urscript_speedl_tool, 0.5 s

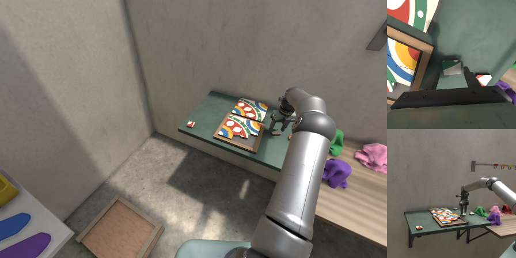R 472 627 642, 0 100 0, 100 0 3, 59. Camera 666, 0 70 72, 100 0 0

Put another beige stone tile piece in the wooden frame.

speedl(in_tool([0.000, 0.000, 0.025, 0.00, 0.00, 0.00]), a=5)
rq_move(159)
